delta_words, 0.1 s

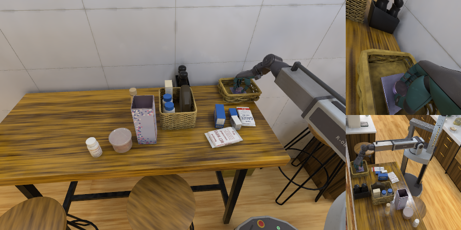R 390 609 858, 0 100 -1, -71 1 70, 31, tips 16 26 121, 21 73 123, 4 70 122, -12 67 120, -28 69 108. Camera 1626, 0 69 72, 100 0 0

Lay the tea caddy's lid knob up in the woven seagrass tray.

R down 3 tipaway 0 close 15t502519494i500488498m500494498r500500500l500500500
